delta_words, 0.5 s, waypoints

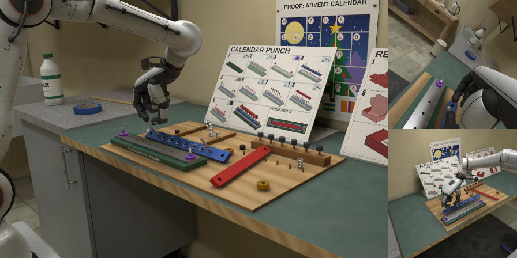R -142 297 1104, -4 100 5, -66 -7 75, 10, tips 25 44 155, 25 89 156, 9 62 106, -14 57 94, -31 56 85. Base. Camera 1229, -1 28 96, 100 5 0

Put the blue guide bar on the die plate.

R down 22 close 1t500501500i500499500m500500500r500500500l501500499 B500500500
